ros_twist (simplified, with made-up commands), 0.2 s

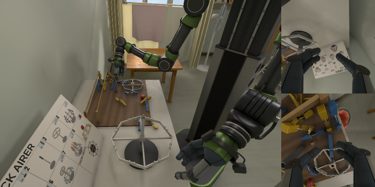R 349 -584 77, 0 1 -100, -85 -52 -1, 44, tips 0 -32 145, 12 30 147, -12 29 146. L 659 207 259, 43 -40 -81, 87 44 24, 40, tips 0 29 146, 12 -28 146, -12 -28 146. Base. Camera 899 302 662, -53 -61 -58, -77 64 3

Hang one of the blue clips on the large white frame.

right_twist: {linear: {x: -0.012, y: -0.010, z: -0.012}, angular: {x: 0.00, y: 0.00, z: -0.02}}
right_gripper: {position: 0.045}
right_thumb: {thumb_x: 0.000, thumb_y: 0.000, thumb_z: 0.000}
right_index: {index_x: 0.000, index_y: 0.000, index_z: 0.000}
right_middle: {middle_x: 0.000, middle_y: 0.000, middle_z: 0.000}
left_twist: {linear: {x: 0.000, y: 0.000, z: 0.000}, angular: {x: 0.00, y: 0.00, z: 0.00}}
left_gripper: {position: 0.040}
left_thumb: {thumb_x: 0.000, thumb_y: 0.000, thumb_z: 0.000}
left_index: {index_x: 0.000, index_y: 0.000, index_z: 0.000}
left_middle: {middle_x: 0.000, middle_y: 0.000, middle_z: 0.000}
cmd_vel: {linear: {x: 0.000, y: 0.000}, angular: {z: 0.00}}
